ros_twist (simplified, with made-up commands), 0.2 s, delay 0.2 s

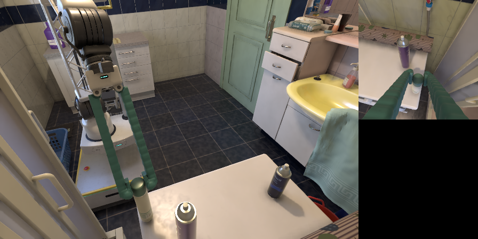R 889 231 182, 54 8 -84, 15 -99 1, 35. Camera 1214 268 619, -77 21 -60, 29 95 -4

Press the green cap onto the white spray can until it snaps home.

twist: {linear: {x: 0.000, y: 0.003, z: 0.000}, angular: {x: 0.00, y: 0.00, z: 0.00}}
gripper: {position: 0.024}
